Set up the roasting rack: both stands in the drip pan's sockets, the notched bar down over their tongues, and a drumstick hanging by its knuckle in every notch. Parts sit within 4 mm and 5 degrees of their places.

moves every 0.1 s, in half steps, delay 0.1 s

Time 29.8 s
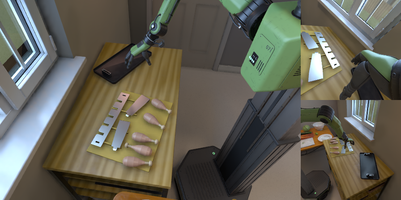C549 R482682468500600500402500480096t515488623i521606624m504606625r487607622e541574496

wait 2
Ri501500500r500489501
Ri502500500m501500500r500458494
Rm502500500r502436467
Rm502500500r503448447
Ri501500500r502476456
Rr501496478
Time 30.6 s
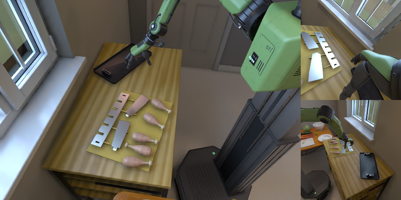C549 R482682468500600500402500480096t515488623i523606624m506606625r489543592e541574496

Rr500499493
Rt500501500i500499500m500499500r500500495
R508504501500504502500t500509501i500488501m500491500
R521512507500510504500t500511501i500485501m500488500
R541522513497520508500t500515501i500487500m500488500
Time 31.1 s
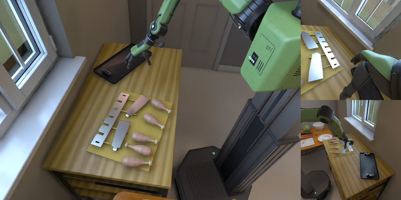C549 R482682468500600500402500481096t515490624i524602625m506604625r490540567e542575496

R560530520497530510500t500512500i500489500m500488500
R570532521499534508500t500511500i500495500m500488500
R570530517499536506500i500495500m500495500
R567530514501538506500m500496500
R561532514501538504500t500511500i500494500m500496500r500500499
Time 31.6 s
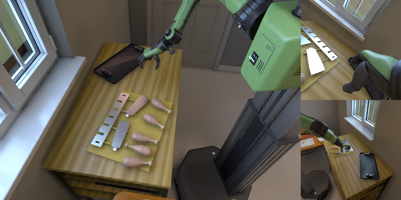C549 R497690473492600499401492509062t515509624i524585625m506585625r490540566e563591507

R553530511502534502500t500501500i500499500m500499500
R545526510502530500500m500499500
R532520506500522498500
R518514502500514498500r500500501
R510508499500508498500
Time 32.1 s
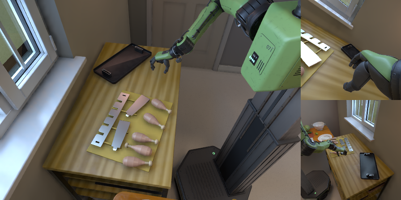C549 R511697476491600503408490538057t515511624i524583625m506583625r490540565e586614507

Rt500499500
hold
hold
B500500501
B500500509
B500500523
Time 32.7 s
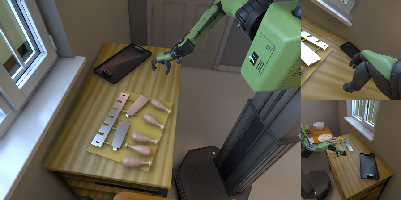C549 R512698476491600503409491541058t515510624i524583625m506583625r490540566e588616507

R498500498500500500500 B500500538
B500500551
B500500561
B500500568
B500500570
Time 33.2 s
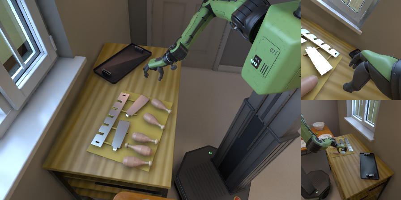C549 R499698459491600502404491526058t515510624i524583625m506583625r490540566e571617501

R500498498 B500500569
B500500566
B500500559
R500500500 B500500548
B500500535
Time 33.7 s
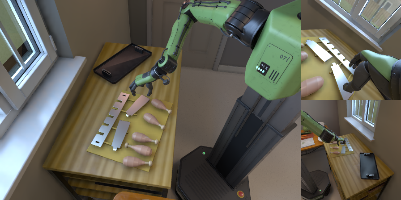C549 R485698427491600499400491501058t515510624i524583625m506583625r490540566e543617487

B500500521
hold
R500500502
R500500502
hold
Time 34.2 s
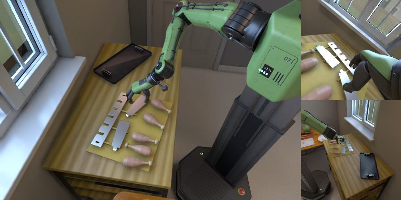C549 R483698418491600499401491494058t515510624i524583625m506583625r490540566e536616481

hold
R500504504500506500500
R499508512502514502500
R496516518504524502500
R496524520504532500500
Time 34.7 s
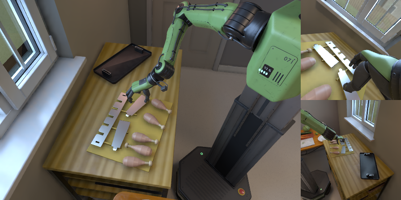C549 R482699420490600500400490499058t515510624i524583625m506583625r490540566e538619481

R494526517504534499500
R492526515504534497500
R488526515505534495500
R486524514507534493500
R488522513507532493500
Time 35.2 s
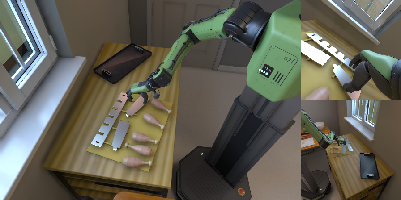C549 R480706425494600506405492530058t515510624i524583625m506583625r490540566e549640474

R488520513505532493500
R489518511505530493500
R491516507505524493500
R494510503503516494500
R498504502502510496500
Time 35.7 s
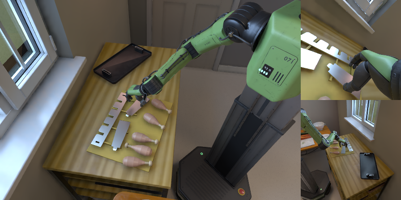C549 R478712428504599511417497555058t515510624i524583625m506583625r490540566e548652462

hold
R500500502500502500500
hold
hold
R500508500498500502500
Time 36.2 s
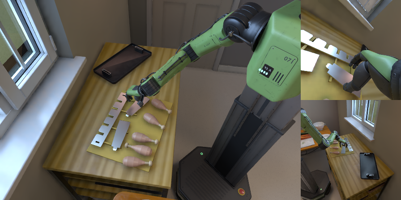C549 R478713428507599512420498560058t515510624i524583625m506583625r490540566e547653459

R500520502496500501500
R500532502494498501500
R502538502492500499500
R502532502494500499500
R500522500
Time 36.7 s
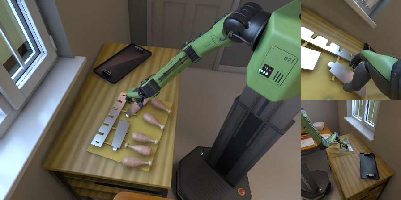C549 R478719429506600508420501559058t515510624i524583625m506583625r490540566e549654459

R500512500498500500500
R500506500
R500502500
hold
hold
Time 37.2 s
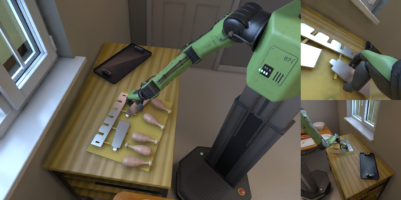C549 R477723429507600506419502559058t515510624i524583625m506583625r490540566e550655458

hold
Rt500504500i500496500m500496500
Rt500505500i500495500m500495500
Rt500505500i500495500m500495500
Rt500504500i500495500m500495500
Rt500504500i500495500m500498500
Rt500499500i500495500m501500500
Rt500504500i500499500m500498499r500500499
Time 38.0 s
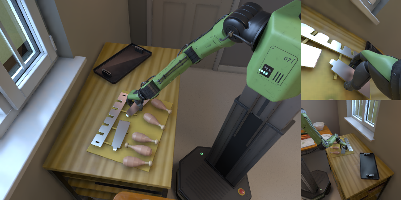C549 R477723429506600506419502559048t515514624i524576625m506578626r490540566e550655458

Rt501512498i500497499m500494498r500500497
Rt502520497i499494499m500491498
Rt502520497i499492499m500491498r500500497
Rt501519497i499490499m500489498r500500497
hold
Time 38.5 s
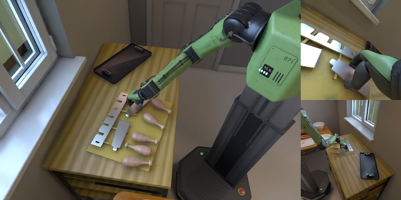C549 R477723429506600506419502559046t516516624i524576625m506577625r490540563e550655458

Rr500500497
Rr500501497
hold
Rr500501497
R500494498
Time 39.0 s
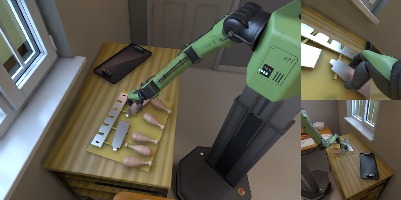C549 R477723429506600506419502559045t515516624i524576625m507577625r490541559e550655458

R502484498502500502500
R502460496503500504500r500501499
R499436492503498508500
R498424482496496518500
R498420471485496526500
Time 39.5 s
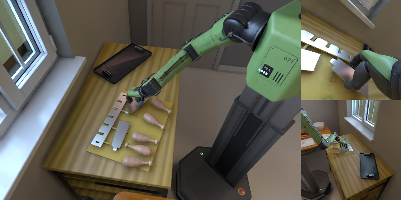C549 R477716428504600507419499559045t515516624i524576626m507577626r490542557e549652461

R499420464478494528500
R498420455477492525500
R496420449475492525500
R492420449473492523500
R489422446471492521500
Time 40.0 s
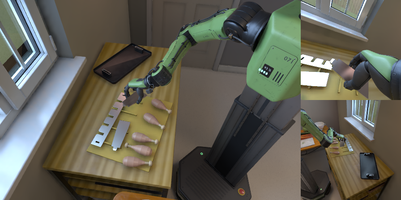C549 R476692417478597487417489555045t515516624i524576626m507577626r490542556e544638473

R487424446471492519500
R482434449474492517500
R481446457478492513500
R486462470485494508500
R490478483489496505500
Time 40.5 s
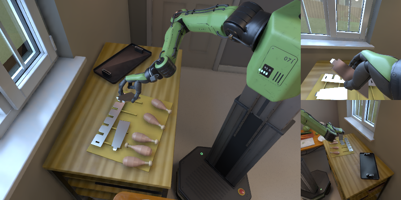C549 R471673402465585462415488552045t515516624i524576626m507577626r490542556e533624477

R495490491
hold
hold
B500500501
B497500505
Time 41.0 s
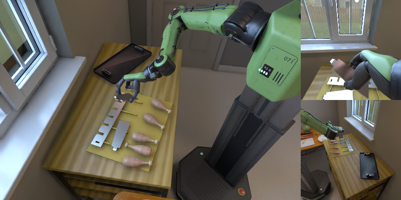C549 R470670399463583457415489551045t515516624i524576626m507577626r490542556e531621477

B492500514
B487500524
R504498500 B482499534
B477499543
R502498498 B473499550
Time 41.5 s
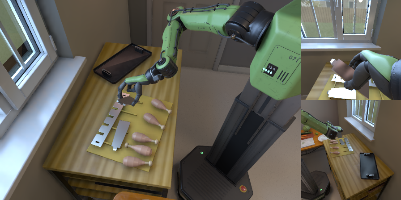C549 R472670395466583456412489546045t515516624i524576626m507577626r490542556e530621474

B469498556
R502498500500498500500 B465498564
B462498568
R502500500 B460497573
B458497577
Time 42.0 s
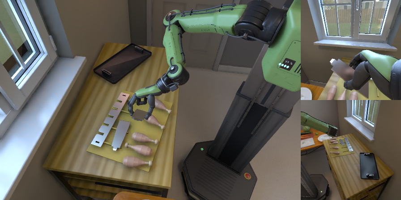C549 R488670374478583448403488523045t515516624i524576626m507577626r490542556e525621466

B457497577
B457497578
B457497579
B458497576
Rt500519496r500501499 B460497573
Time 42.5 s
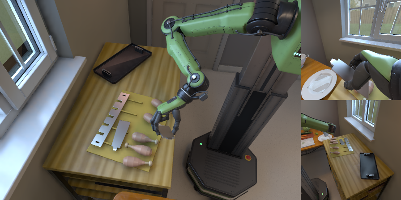C549 R514670354494583444401488493045t515516624i524576626m507577626r490542556e522622453

B462497569
B465497563
B468498556
B472498548
B477499541
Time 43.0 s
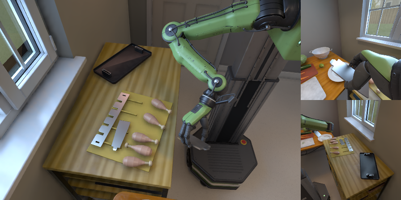C549 R541670345509583445406488468045t514516624i524575625m507577626r490543555e522622442

R500500500 B482499533
B487499524
R500500500 B492499515
R498500500
B498499497
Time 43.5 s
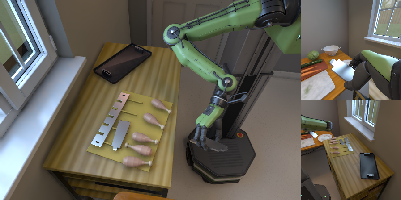C549 R552670343515583446410489458045t514516624i524575625m507577626r490543555e523621438

R500500500500502500500 B496499488
Rt502519497 B493499478
R499496506 B490500469
B487500460
B484500453
